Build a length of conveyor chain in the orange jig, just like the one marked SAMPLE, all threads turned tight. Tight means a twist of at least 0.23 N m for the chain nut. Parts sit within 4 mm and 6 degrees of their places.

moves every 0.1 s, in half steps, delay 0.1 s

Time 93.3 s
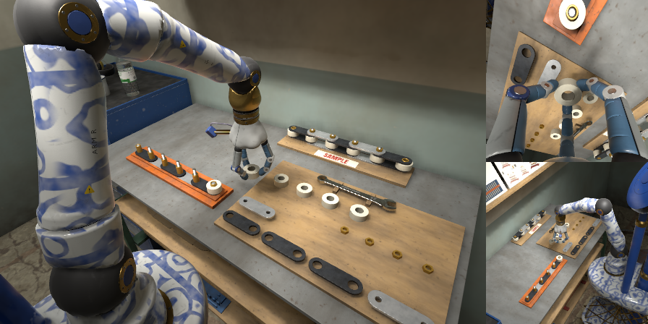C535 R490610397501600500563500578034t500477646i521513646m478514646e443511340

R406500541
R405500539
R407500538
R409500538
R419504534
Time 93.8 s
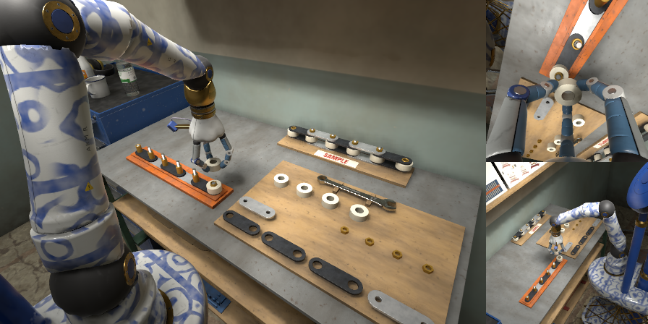C535 R464611408501600500563500578034t500477646i521513646m478514646e436511340

R432510530
R455514520
R475514510
R490508504
hold
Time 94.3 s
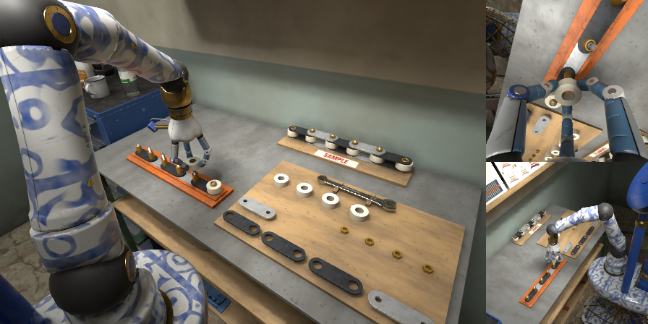C535 R453614412500600500563500578034t500477646i521513646m478514646e433512343

R500500500
hold
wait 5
R500512500
R500524500
R500528500t500526487i466483477m535480475
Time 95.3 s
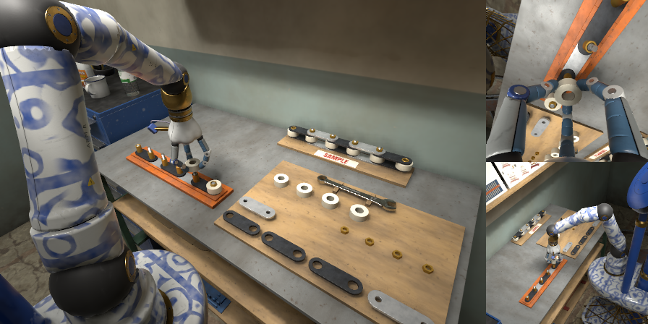C535 R452616412500600500563500578034t500477646i521513646m478514646e433512343

R502526500e490506514
R502518500
R500510500
R500506500
R500504500
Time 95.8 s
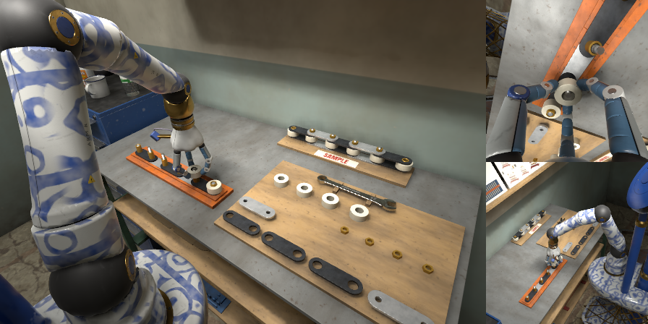C535 R453621412500600500563500578034t500477646i521513646m478514646e432514347

hold
hold
R500508500
R500516500
R500520500
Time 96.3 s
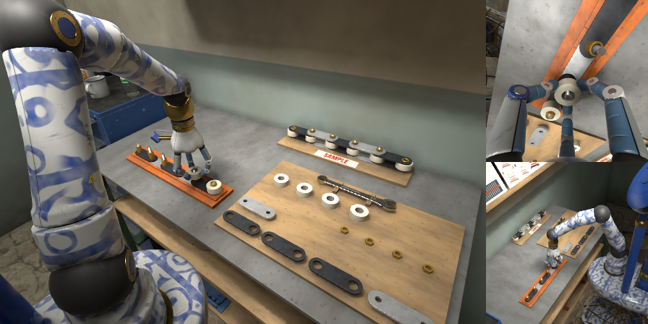C535 R453623412500600500563500578034t500477646i521513646m478514646e432514348

R500520498
R500516500
R500512500
hold
hold
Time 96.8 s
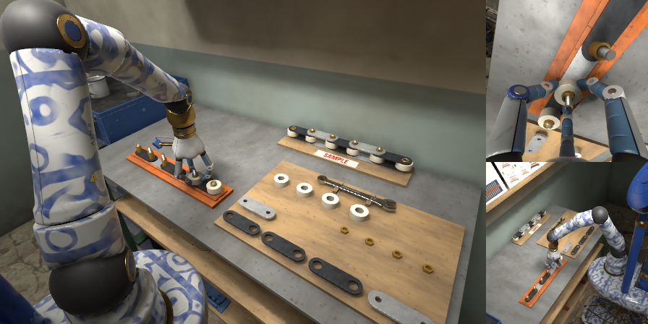C535 R453627412500600500563500578034t500477646i521513646m478514646e432515350

Rt500519491i472487484m527483483
Rt500507497i490495496m510494496
Rt500499500i501500500m500500501
Rt500499500i501500500m500501500
Rt500499500i501501500m499501500
Rt500498500i501501500m499501500
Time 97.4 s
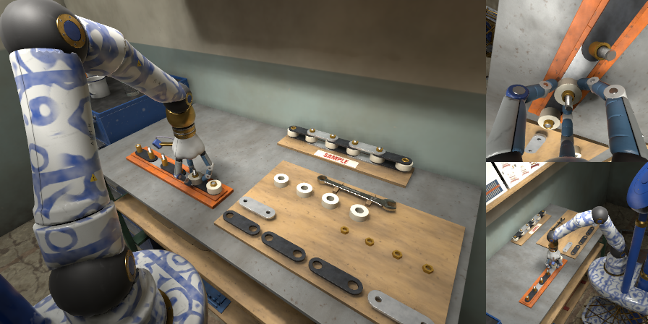C535 R452627412500600500563500578039t500474646i524514647m476515647e432515350

Rt500494500i504503500m496502500
Rt500492500i506504500m494503499
Rt500494500i505502500m495502499
Ri502501500m498500500
hold
hold
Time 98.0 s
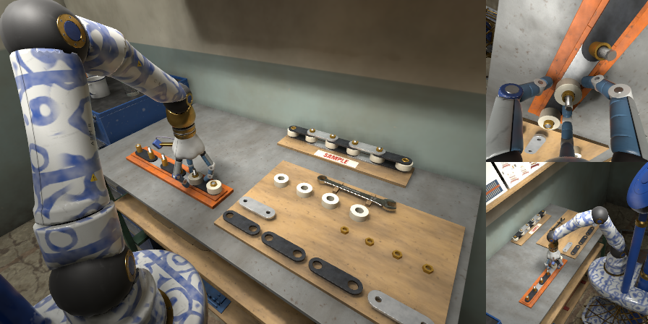C535 R453627412500600500563500578052t500466646i529517647m470517647e432516350

R502480500
R506458497
R525442490
R546436482
R571448474
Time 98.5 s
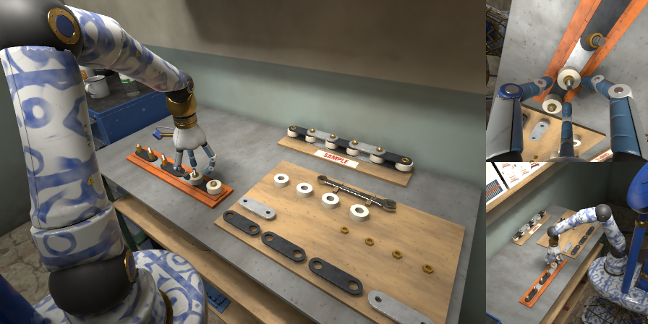C535 R458616410500600500563500578052t500466646i529517647m471517647e434512343

R588468469
R595484465
R597492463
R597498463
R595500465
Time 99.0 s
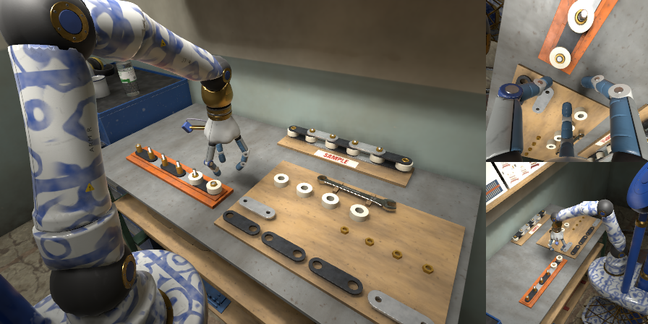C535 R484611401499600500563500578052t500466646i529517647m471517647e442512341

R597498465
R597500463
R597500463
R597500463e535518524
R597498465499500496500
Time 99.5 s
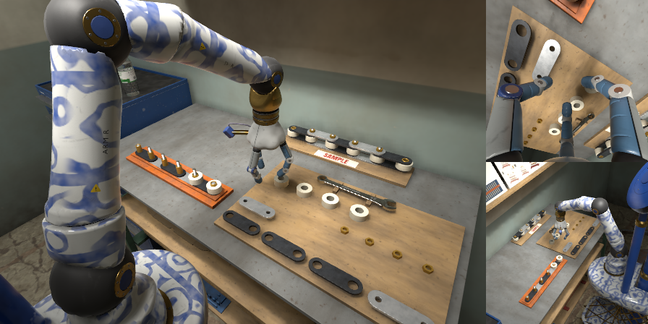C535 R511611392499600500563501578052t500466646i529517647m471517647e452515346

R597498465
R597500463
R597504463
R597506465
R595510465
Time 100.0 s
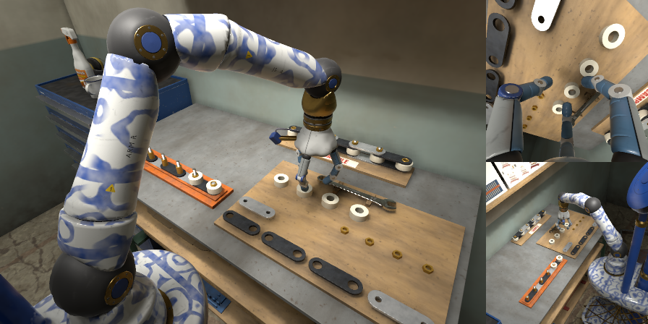C535 R538612382499600500563500578052t500466646i529517647m471517647e467523351

R593520466500500498500
R590528466
R574538473
R553544481
R531540489
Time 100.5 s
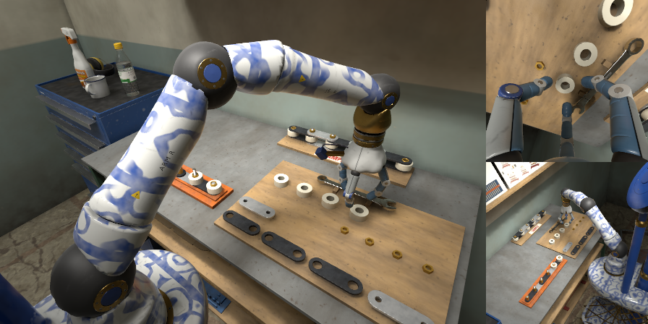C535 R560620374499600500563501578052t500466646i529517647m471517647e485535353

R511530496
R502516502
hold
R500500500
hold
hold
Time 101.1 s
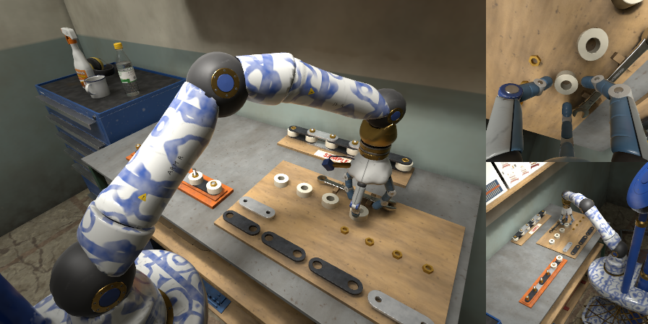C535 R562625374500600500563500578052t500466646i529517647m471517647e487537353

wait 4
R500516500
R498530498
R498530498
R500520500
R500510500
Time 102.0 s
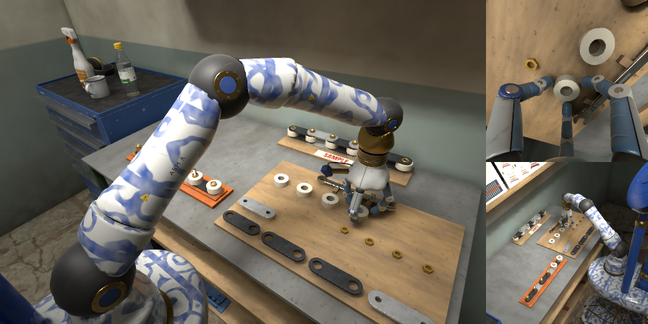C535 R561630374500600500563500578052t500466646i529517647m471517647e488538354

hold
hold
Rt500502500i498498500m503498500
Rt500504500i496497500m505497500
Ri496497500
Rt500504500i495498500m505497500
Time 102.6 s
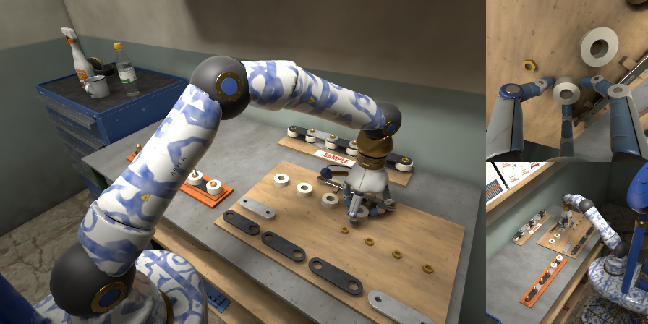C535 R561631374500600500563500578046t500469646i527515647m474515647e488538354

Rt500504501i495498500m505497500
Rt500504501i495498500m505497500
Rt500499500i498499500m501500500
Rt500510496i487492494m514492494
Rt500521490i474485485m527485484
Rt500525488i470483481m531482480
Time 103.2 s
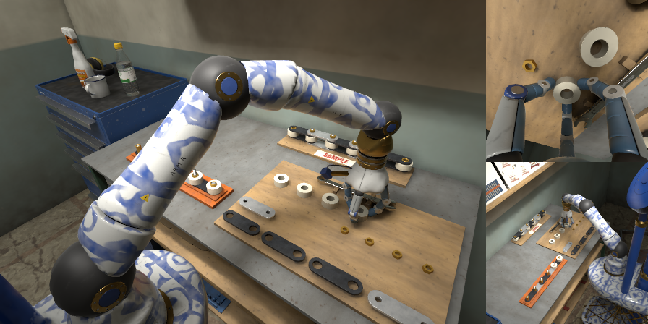C535 R561631374500600500563500578036t500472646i522513646m478512647e488538354

Rt500520491i475487486m525486485
hold
Rt500519492
Rm525485485
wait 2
R500486500
R500470500e490494504
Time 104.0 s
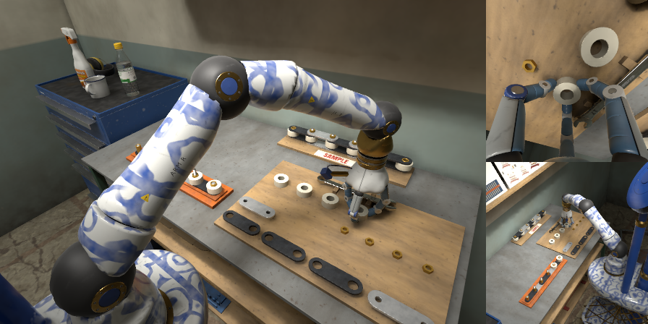C535 R561631374500600500563500578035t500473646i522512646m479512646e487538354

R494452501e484484501
R481438509
R460432517
R437438525t500520491i474486485m526484484
R420456532t500523489i471484482m529483481
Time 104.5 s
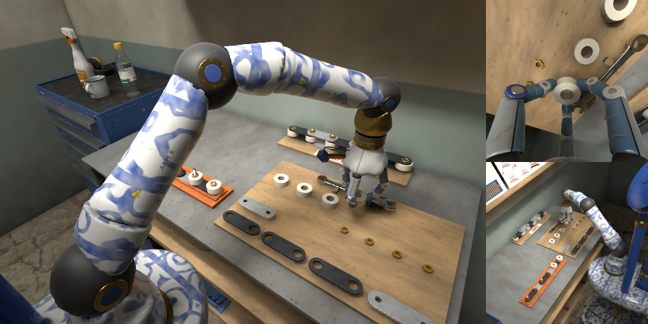C535 R555615376501600500563500578035t500473646i522512646m479512646e478529353

R411474538t500526488i468482479m532481478
R408490540t500527486i467482477m534480476
R406496541
R406500541
R406500541
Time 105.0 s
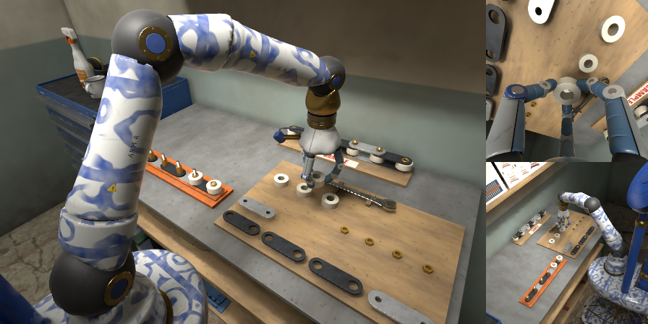C535 R530610386501600500563499578034t500474645i521512646m479512646e460519350

R408500540500500502500
R408500540t500524489i470483481m531482479e452486492
R408500540t500521490i473485484m528483482
R406500541t500520491i474486485m527484483
R407500538t500518492i476487487m525485485
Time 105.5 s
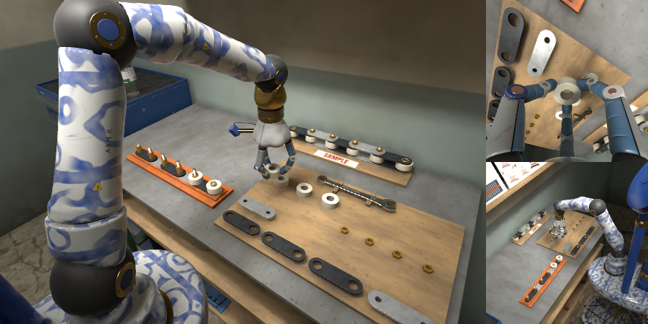C535 R504611397501600500563499578034t500474645i521513646m479512646e447514346

R408500540t500521490i473485484m528484482
R406500541t500519492i476487487m525485485
R406500541t500520492i474486486m527485484
R408500540501500504500t500519492i476487487m525485485
R408500540
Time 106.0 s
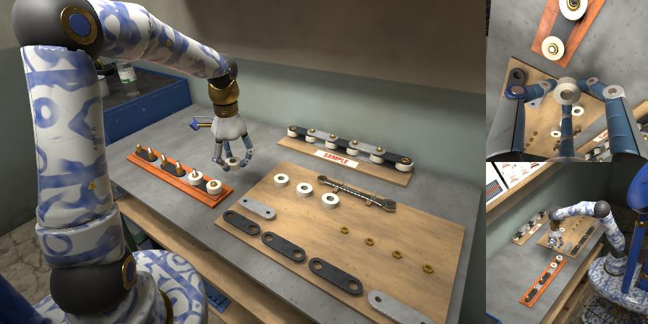C535 R480611407501600500563499578035t500474646i521513646m479512646e440513344

R408500540t500520491i474486485m527485484
R406498541
R408500540t500519492i475487487m526486485e466508514
R409502538i476487487m525486485
R419504534
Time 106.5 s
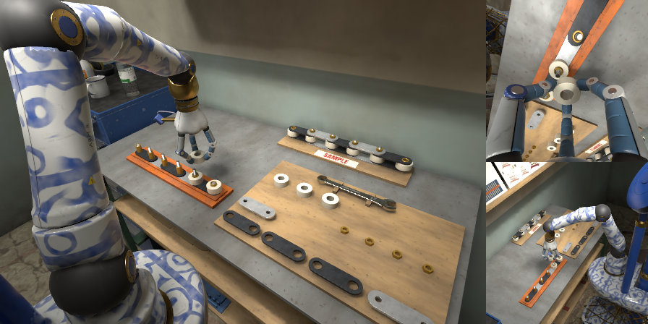C535 R452611419500600500563500578035t500473646i522512646m479512646e430515348

R434508528
R457512520
R475514510
R490510504
hold
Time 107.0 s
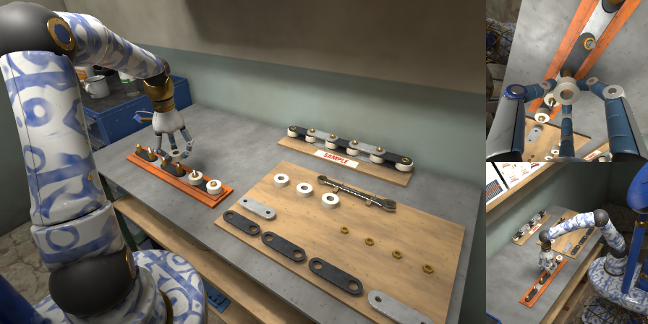C535 R438614424500600500563500578035t500473646i522512646m479512646e427517351

R500500500
hold
hold
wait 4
R500512500
R502524500
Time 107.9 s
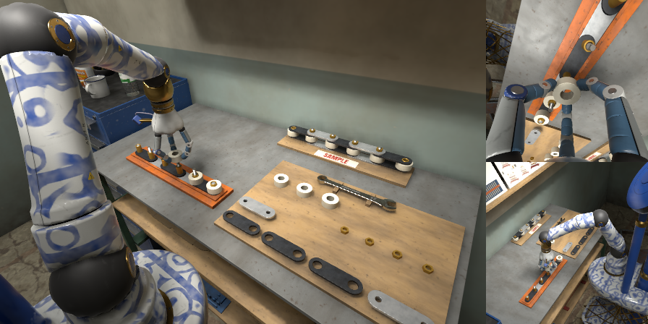C535 R438615424500600500563500578035t500473646i522512646m479512646e427517351

R502528502
R500526500
R500520500
R500512500
R500506500
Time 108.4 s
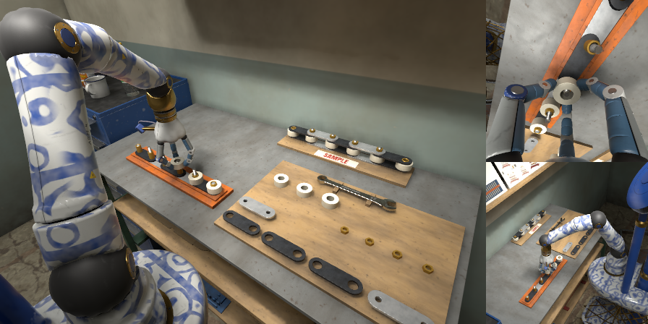C535 R438621424500600500563500578035t500473646i522512646m479512646e426519354

R500504500
hold
hold
hold
R500506500
R500514500
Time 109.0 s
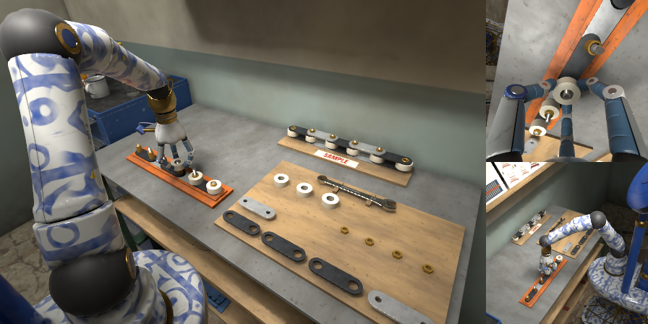C535 R438622424500600500563500578035t500473646i522512646m479512646e426519355

R500520500
R500520498
R502518498
R502512500
R500506500
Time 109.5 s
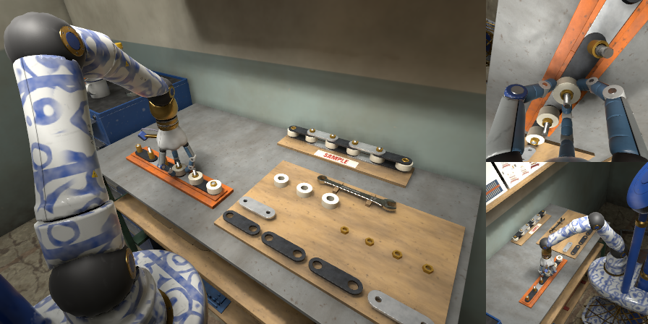C535 R438627424500600500563500578035t500473646i522512646m479512646e426520357

hold
Rt500522490i472486484m528484482
Rt500524488i469484481m531482479
Rt500520491i475487486m525485485
Rt500507498i491495497m509495497
Rt500499500i501500500m499500500
Rt500498500m499501500
Rt500498500i501501500m499501500
Rt500498500i502501500m499501500
